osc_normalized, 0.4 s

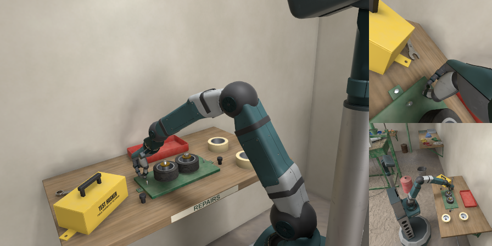R 654 -50 879, 0 0 -100, 99 -11 0, 5, tips 15 33 124, 16 63 125, 7 45 63. Base. Camera -68 630 1434, 55 -76 -34, -82 -56 -7

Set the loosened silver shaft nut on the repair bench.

[0.001, 0.000, 0.057, 0.000, 0.000, 0.000, 0.66, -0.004, -0.076, 0.008, -0.003, 0.072, 0.007, 0.000, -0.003, 0.025, 0.000, 0.000, 0.000]
